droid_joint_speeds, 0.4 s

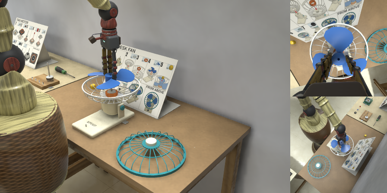R joints -6 -2 32 109 1 41 7, 474 54 238, 0 2 -100, -3 -100 -2, 50. Torso joints 252. Camera -146 -1129 779, 50 74 -45, 82 -57 0

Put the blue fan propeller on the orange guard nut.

[0.00, 0.03, 0.03, -0.01, 0.00, -0.05, -0.11, 0.71, 0.000]
